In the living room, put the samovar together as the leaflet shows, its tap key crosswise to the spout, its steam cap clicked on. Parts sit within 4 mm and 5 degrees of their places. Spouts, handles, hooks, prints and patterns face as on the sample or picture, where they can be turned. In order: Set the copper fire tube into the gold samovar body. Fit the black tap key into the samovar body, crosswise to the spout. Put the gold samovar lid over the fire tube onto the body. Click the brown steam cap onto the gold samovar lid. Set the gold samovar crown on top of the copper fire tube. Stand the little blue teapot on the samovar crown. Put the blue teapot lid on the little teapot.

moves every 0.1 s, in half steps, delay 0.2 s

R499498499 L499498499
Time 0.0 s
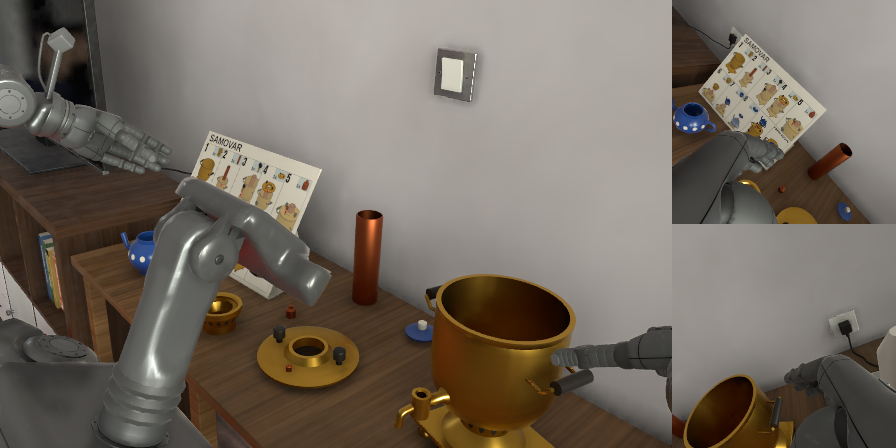C522 R564577360464548580592507538096t515488623i521606624m504606625r487607622l472604602e562621273 L430568470588548499512477403096t515512623i521394624m504394625r487393622l472396602e340589410

hold
Li501500500r500511501l500502501
Li502500500m501500500r500542494l502524507
Li502500500m502500500r502563467l506554496
Lr503549448l507560468
Ll505537455
Ll501510466
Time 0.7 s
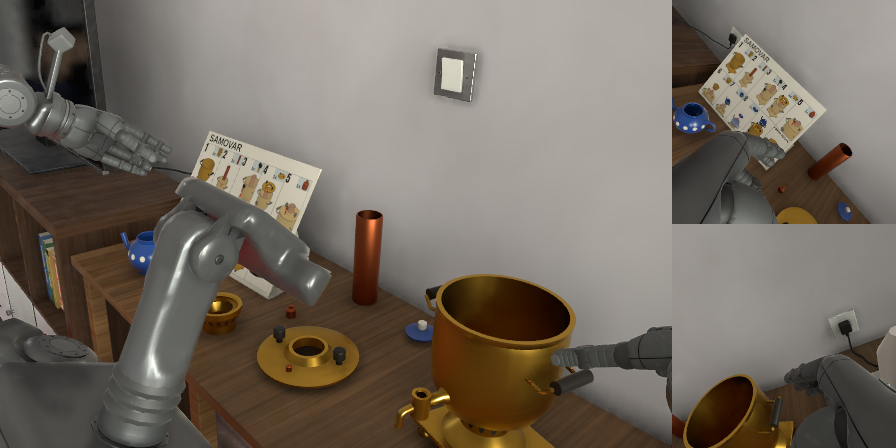C522 R564577360464548580592507538096t515488623i521606624m504606625r487607622l472604602e562621273 L430568470588548499512477403096t515512623i523395624m505394625r489451601l476439605e340589410

Ll500500486
Li500501501r500500495l500499494
L500510506t500497501i500503501m500501500
L501526518503502500500t500493502i500505502m500504501l501500497
L508546531506504500500t500497501i500501500m500502500l500500499
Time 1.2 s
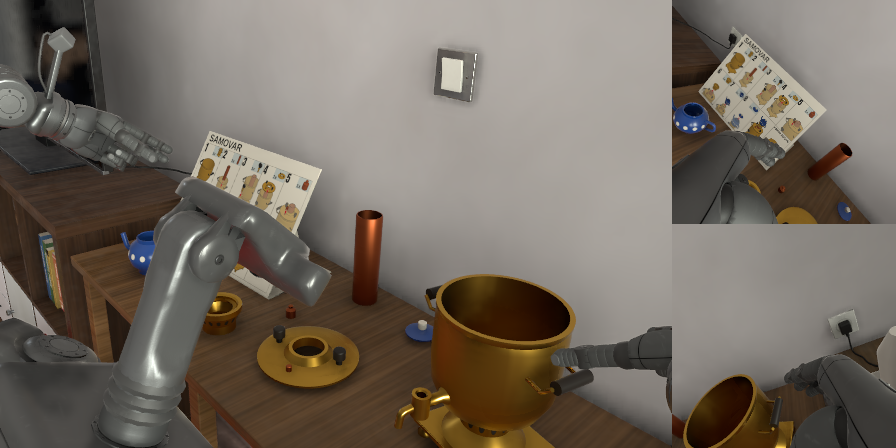C522 R564577360464548580592507538096t515488623i521606624m504606625r487607622l472604602e562621273 L430568470588548499512477403096t515512623i523395625m506394625r490460568l479461561e340589410

L518562541507506499500t500501500i501497499
L535570544509508497500
L552572544510508499500
L568568540510508499500
L576562537510508499500
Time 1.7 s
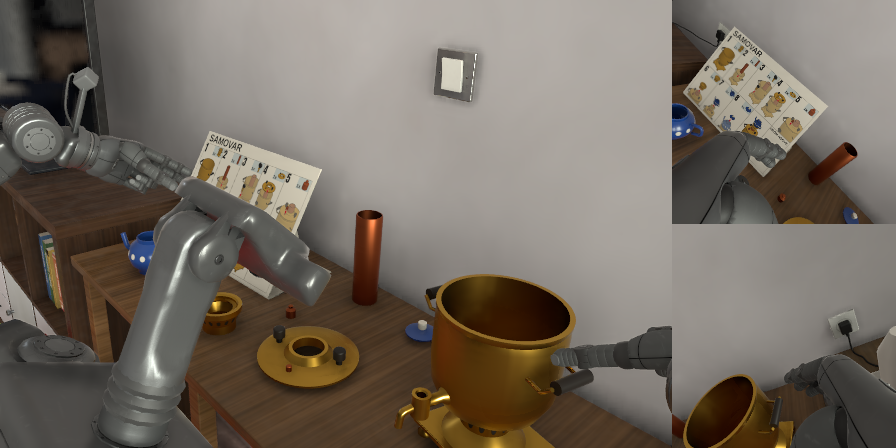C522 R564577360464548580592507538096t515488623i521606624m504606625r487607622l472604602e562621273 L436583480588547497506482402096t515510624i524396625m506396625r490460566l478461559e339596416

L583556536510508499500
L585550534507506499500
L589544536507504499500
L589540539508502500500
L585534537507502501500
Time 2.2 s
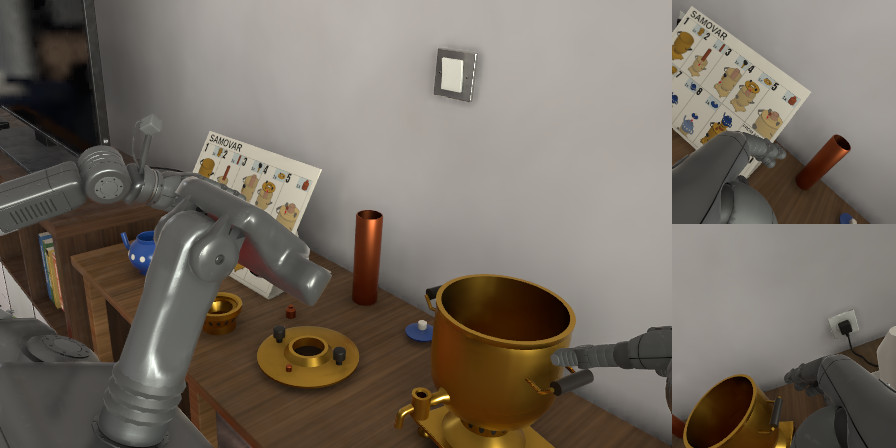C522 R564577360464548580592507538096t515488623i521606624m504606625r487607622l472604602e562621273 L458599490588547494499490400096t515510624i524396625m506396625r490460566l478461559e346597431

L576526537504500501500
L568520537504498501500
L569520544504498501500e617642590
L578520550504498504500e634616573
L585514554504498507500
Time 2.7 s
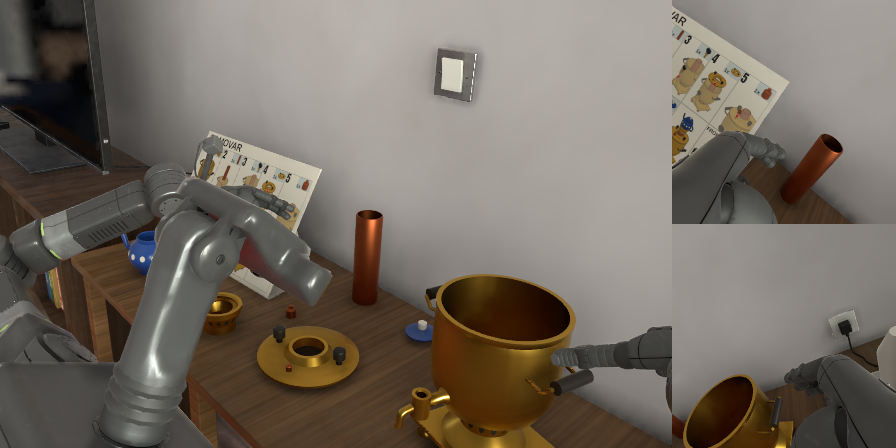C522 R564577360464548580592507538096t515488623i521606624m504606625r487607622l472604602e562621272 L478607500587548496498495400096t515510624i524396625m506396625r490460566l478461559e364615457

L582510560504498507500
L567504563503498506500
L553498563503496506500
L538494558503496506500
L528492551503498506500
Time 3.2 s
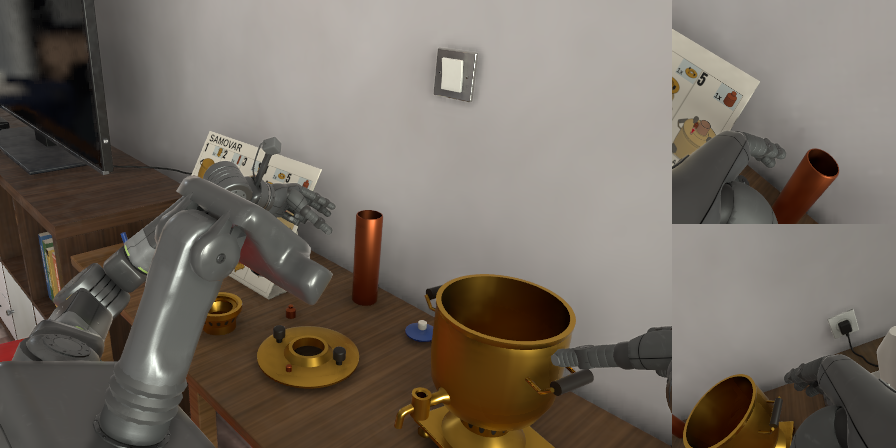C522 R564577360464548580592507538096t515488623i521606624m504606625r487607622l472604602e561621272 L498611516584554498499497400096t515510624i524396625m506396625r490460566l478461559e396634470

L521494541504498504500
L517496531
L508498517501498501500
hold
hold
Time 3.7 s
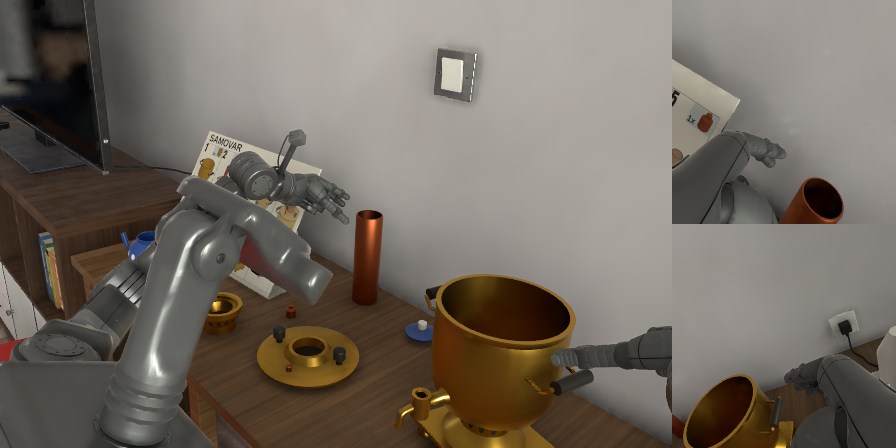C522 R564577360464548580592507538096t515488623i521606624m504606625r487607622l472604602e561621272 L505610528582557500501500400096t515510624i524396625m506396625r490460566l478461559e410632472

hold
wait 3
L496496499
hold
hold
hold
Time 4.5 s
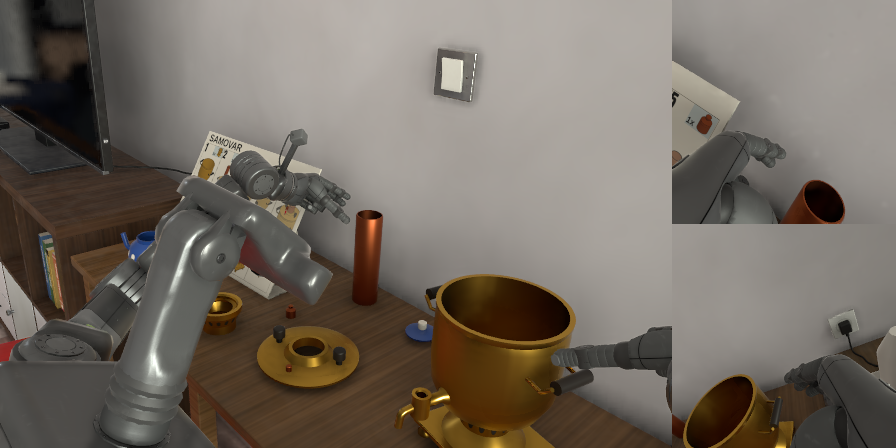C522 R564577360464548580592507538096t515488623i521606624m504606625r487607622l472604602e561621272 L505610528582557501501500400096t515510624i524396625m506396625r490460566l478461559e411632473

L513506499t500493501i500506501m500504500
L525516500t500488501i500511501m500510500
L534522500t500487500i500512500m500512500
L537522500t500490500i500510500m500512500
L534520500503500500500t500490500i500510500m500512500
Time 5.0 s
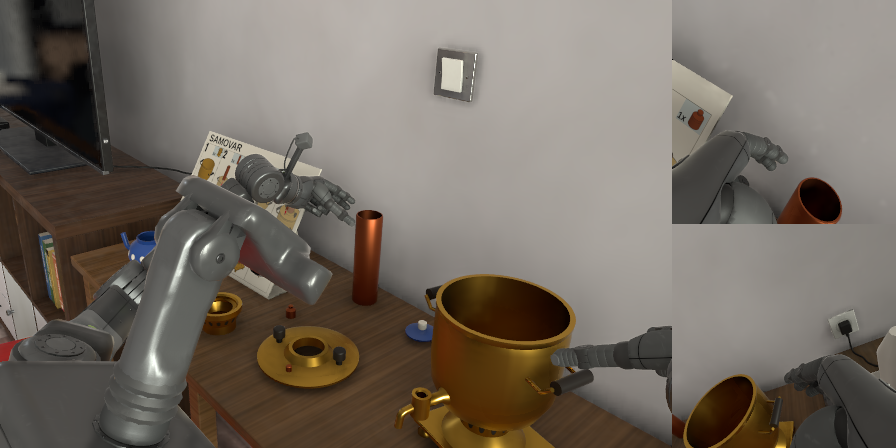C522 R564577360464548580592507538096t515488623i521606624m504606625r487607622l472604602e561621272 L508613528582557501501500400082t515501625i524405626m506403625r490460566l478461559e412632472

L530520499t500487500i500511500m501512500
L524516499t500488500i500510500m501512500e517504500
L518512499t500490500i500511500m500512500
L510506499t499502500i500501500m500502500
Lt500486498i499505499m499504498r500499499l501499499
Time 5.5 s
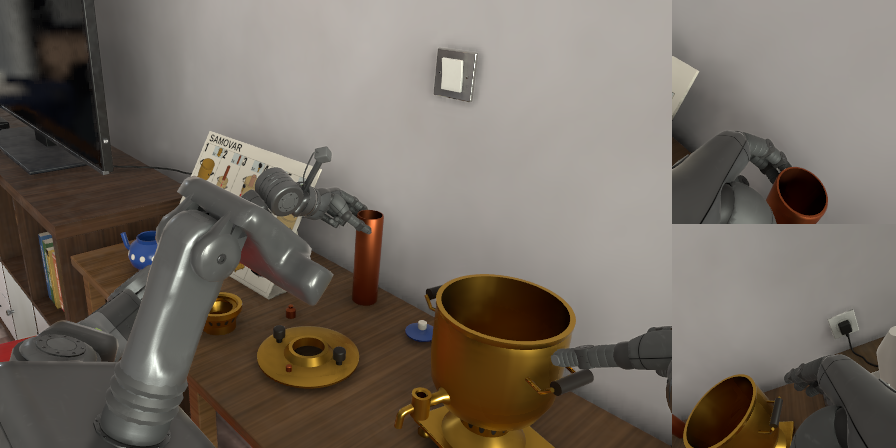C522 R564577360464548580592507538096t515488623i521606624m504606625r487607622l472604602e561621272 L517618528582557502501501400051t516486625i524420626m507421626r490460566l478461559e418635472

Lt501470493i498511497m499510496r500500497l501499497
Lt502461488i498518496m499516495
Lt502464489r500500497l500500497
Lt502462488i498522496m500519495r500500497
Lt501463488r500500497l500500498
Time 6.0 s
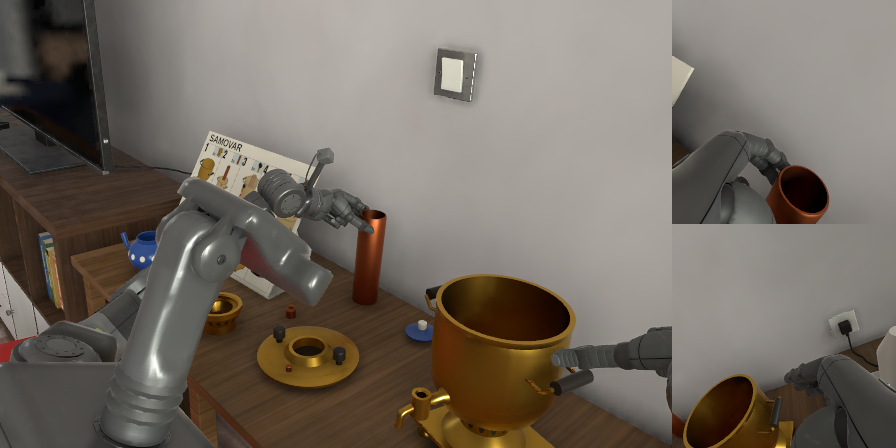C522 R564577360464548580592507538096t515488623i521606624m504606625r487607622l472604602e562621272 L518618528582557502501501400047t516483624i524420625m506422625r490460563l479460557e419635472

Lr500500497l501499498
hold
Lr500499497l500499498
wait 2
L500482497r499499499l500499498
L503460494500502500500
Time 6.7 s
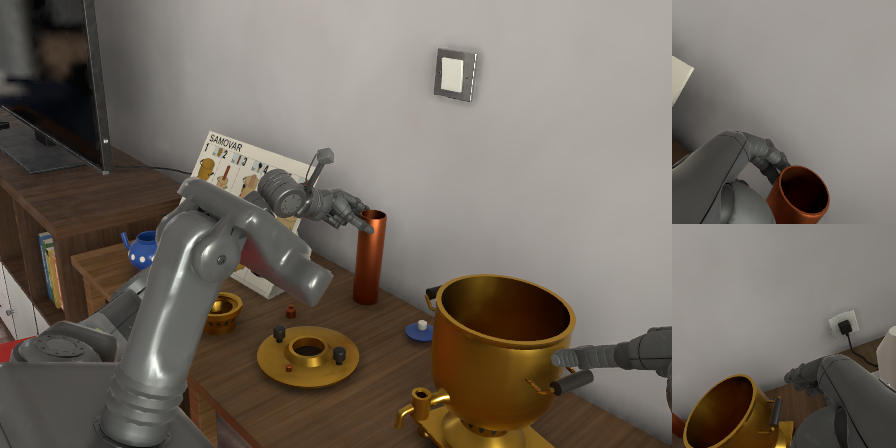C522 R564577360464548580592507538096t515488623i521606624m504606625r487607622l472604602e562621272 L518618528582557502501501400047t516483624i524420625m507423625r491459558l479459552e419635472

L513436476500506497500
L521422453500508497500t506462488m499520494r500499499
L530420437501508499500
L536422431500506500500
L537424429500506500500t508462488r500499499e544460496
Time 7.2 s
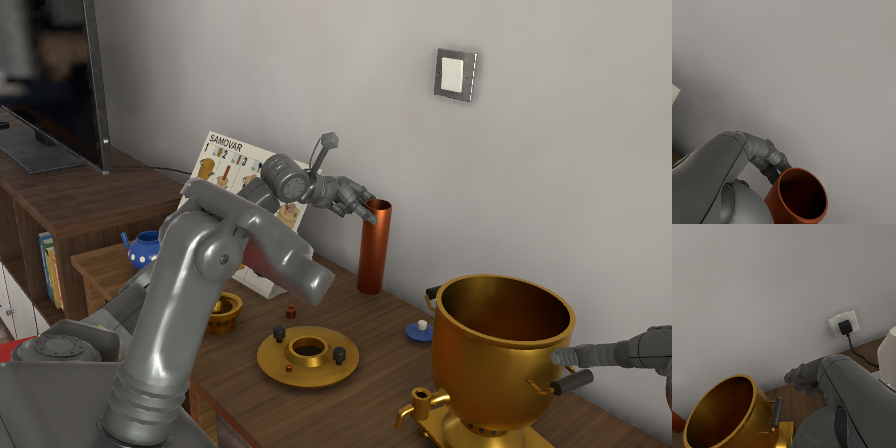C522 R564577360464548580592507538096t515488623i521606624m504606625r487607622l472604602e562621272 L521609524582557498498500400047t511483624i524422625m506422625r490458557l478458551e423630473

L536426428501508499500e542458495
L533426428501508499500e545458492
L534428427499508499500e550458488
L536426425499508499500e552454485
L534428427501508499500e550454482
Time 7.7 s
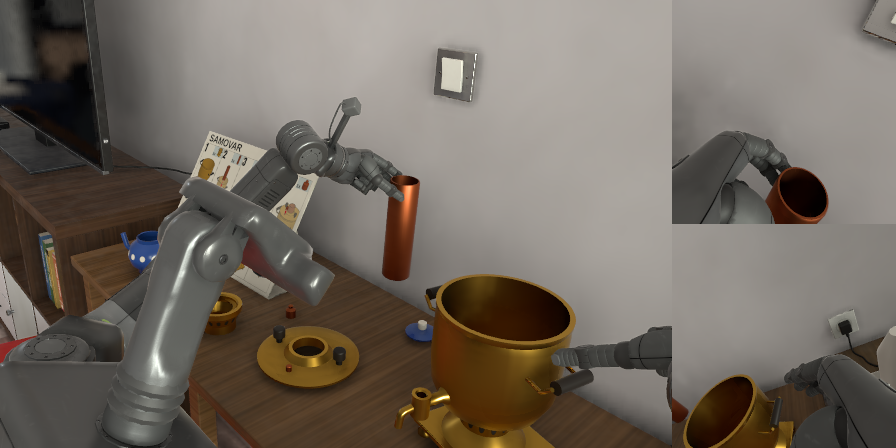C522 R564577360464548580592507538096t515488623i521606624m504606625r487607622l472604602e562621272 L530590505582557494492501400047t513484624i524421625m506423625r490457556l478458550e435620472

L532428427501508499500e547452479
L529428424500510497500t507461488
L527430422499510499500
L527430422500510500500
L527430420501510499500
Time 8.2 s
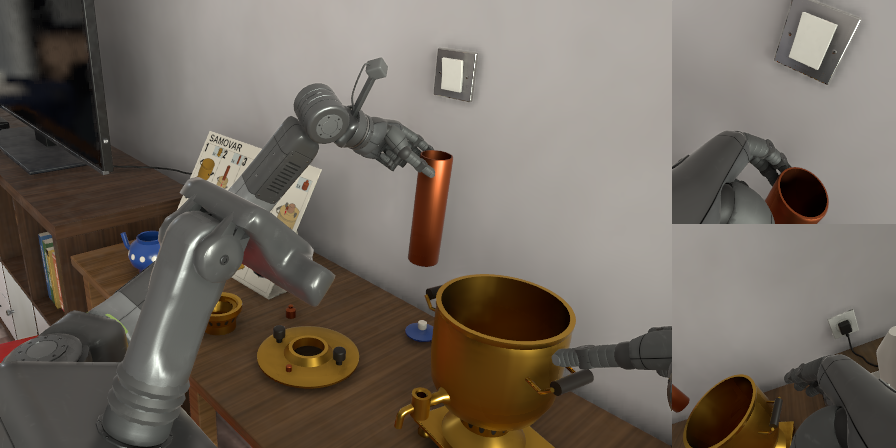C522 R564577360464548580592507538096t515488623i521606624m504606625r487607622l472604602e562621272 L540572486582556487484501401047t514484624i524421625m506423625r490457556l478458550e447607467

L523434418500512497500
L520440415500514497500
L517444415499514499500
L517452410499516499500e527460465
L515460404500518497500
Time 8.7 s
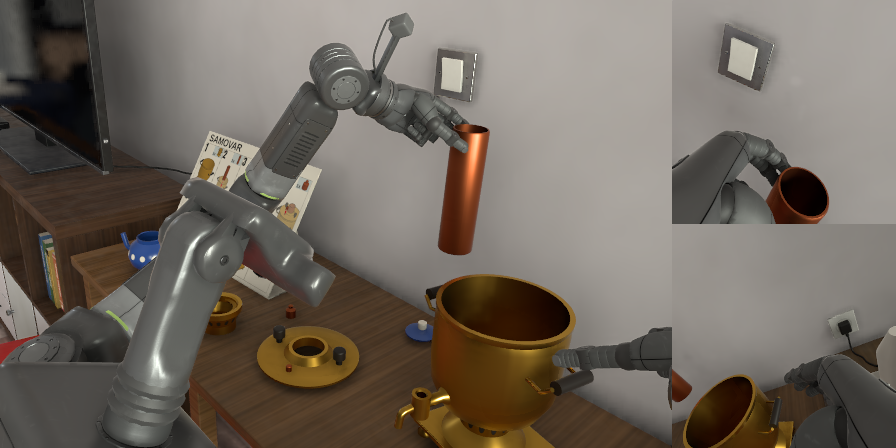C522 R564577360464548580592507538096t515488623i521606624m504606625r487607622l472604602e562621272 L548555464580556479474501403047t515484624i524421625m506423625r490457556l478458550e458594458

L513476402500518497500
L513492400500520497500
L513512402499520499500e526510483
L515528410499520499500e513516496
L512552435499516499500e501530513
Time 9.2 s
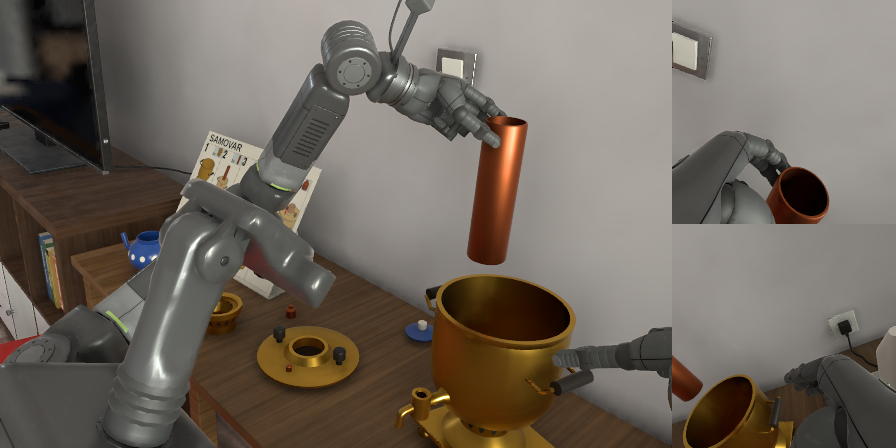C522 R564577360464548580592507538096t515488623i521606624m504606625r487607622l472604602e562621273 L553548438576555466459501409047t515484624i524421625m506423625r490457556l478458550e465588449

L506572466499510499500
L501580490500506500500
L497576500
L494562500
L494552500
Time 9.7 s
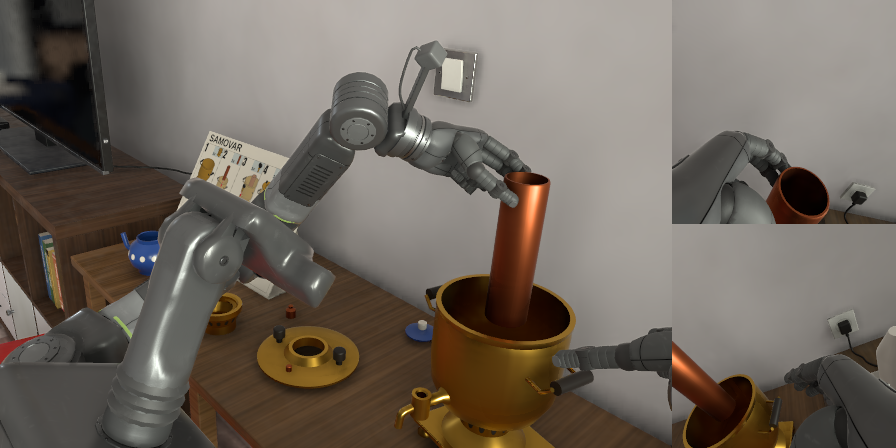C522 R564578360464548580592507538096t515488623i521606624m504606625r487607622l472604602e562621273 L556564423572554457448501414047t515484624i524421625m506424625r490457556l478458550e467598452

L496538499
L497528500
L496512501
L496502501
Lm500518495
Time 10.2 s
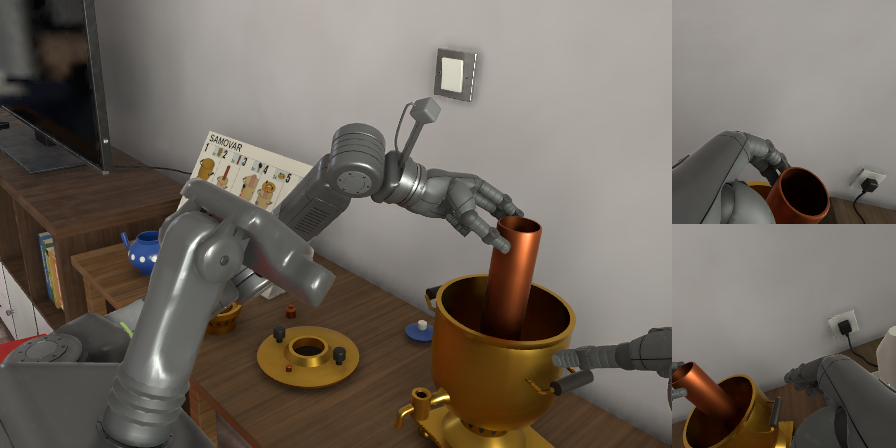C522 R564577360464548580592507538096t515488623i521606624m504606625r487607622l472604602e562621272 L556577422572555457448501415047t515484624i524421625m506424625r490457556l478458550e465609456

hold
hold
hold
L494494500
hold
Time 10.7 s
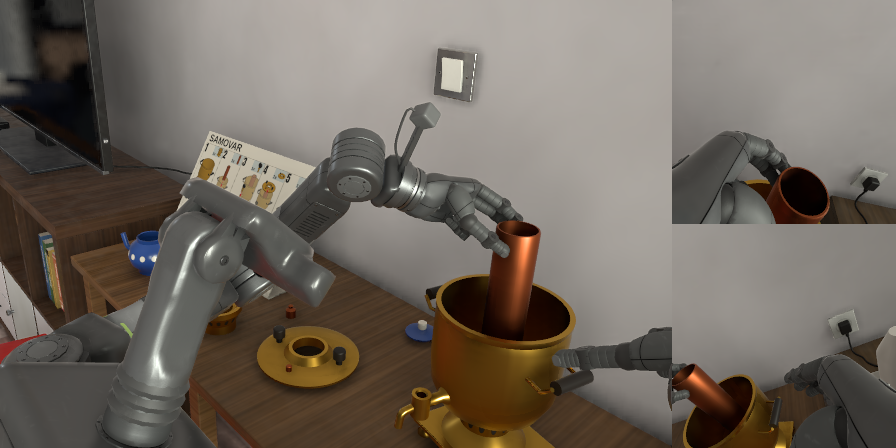C522 R564577360464548580592507538096t515488623i521606624m504606625r487607622l472604602e562621272 L556578423572555457448501415047t515484624i524421625m506423625r490457556l478458550e465609456

hold
L496494501
hold
hold
L496508501
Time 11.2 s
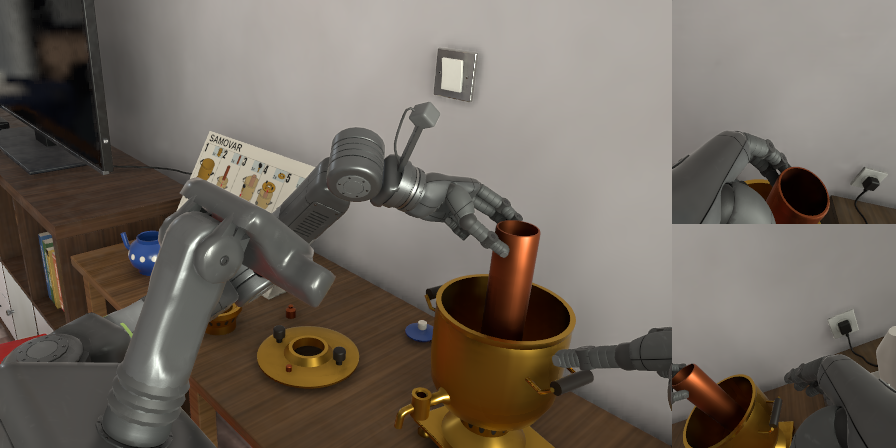C522 R564577360464548580592507538096t515488623i521606624m504606625r487607622l472604602e562621272 L556578423572555457448501415047t515484624i524421625m506423625r490457556l478458550e465609456

L496524501
L496532501
L494530500499498501500e491522508
L494524500e491516506
L494520500e493516504
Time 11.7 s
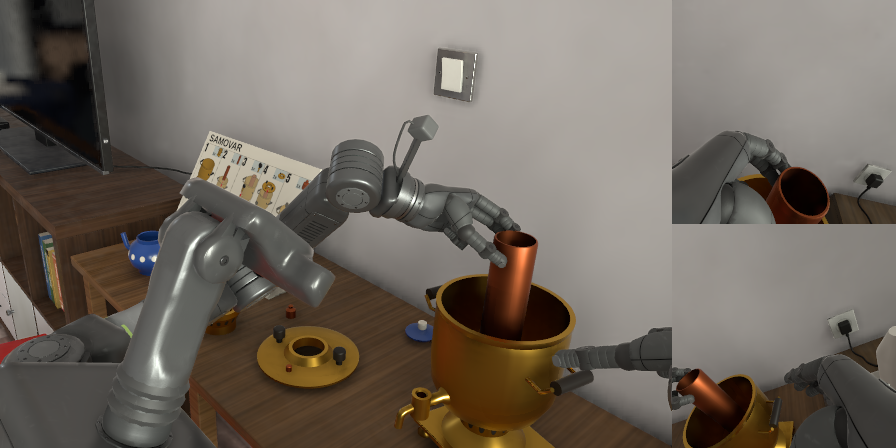C522 R564577360464548580592507538096t515488623i521606624m504606625r487607622l472604602e562621272 L556583423572555457448501415047t515484624i524421625m506423625r490457556l478458550e464613457

L496516501
L496514501
L497510500
L497510500
L497508500
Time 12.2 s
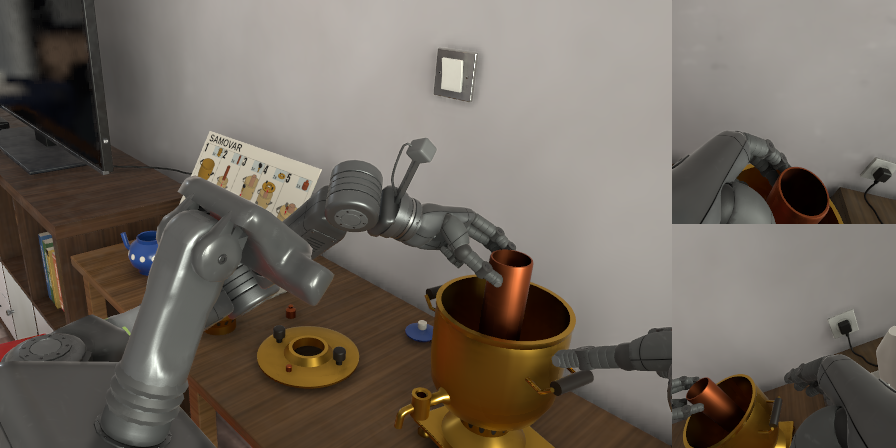C522 R564578360464548580592507538096t515488623i521606624m504606625r487607622l472604602e561621272 L555589423572555457449500414047t515484624i524421625m506423625r490457556l478458550e463617459

L496504501
L494500500
hold
hold
L497496500
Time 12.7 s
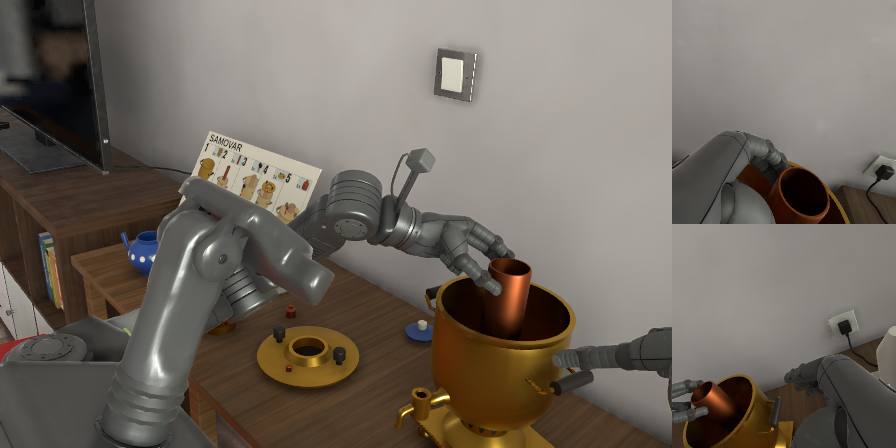C522 R564577360464548580592507538096t515488623i521606624m504606625r487607622l472604602e561621272 L555592423572555457449500414047t515484624i524421625m506423625r490457556l478458550e462619459

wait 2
Lt502479496i499511499m500509498
L494496500t499500500i500501500m500501500
Lt500501500i500499500m500499500
Lt500501500i500498500m500499500
Lt501501500i500498500m500498500
L494496503t501502500i500498500m500498500
